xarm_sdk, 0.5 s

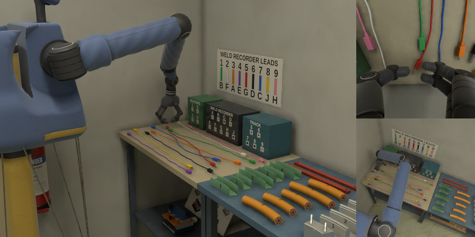R 811 218 42, 4 21 -98, -99 17 0, 24, tips 0 -24 158, 15 22 161, -15 22 160. Base. Camera -502 -1916 739, 52 81 -26, 84 -55 -2
arm.set_servo_cartesian([810.9, 217.8, 42.2, 179.9, 12.4, -99.9])
arm.set_gripper_position(132)
arm.move_thumb(0.0, -23.7, 158.5)
arm.move_index(15.2, 22.5, 160.6)
arm.move_middle(-15.2, 22.4, 160.2)
base.move(0.0, 0.0, 0.0)

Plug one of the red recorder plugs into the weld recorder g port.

arm.set_servo_cartesian([809.5, 218.5, 37.9, 180.3, 12.3, -102.8])
arm.set_gripper_position(135)
arm.move_thumb(0.0, -23.6, 158.5)
arm.move_index(15.2, 22.2, 160.1)
arm.move_middle(-15.2, 22.3, 160.5)
base.move(0.0, 0.1, 0.0)
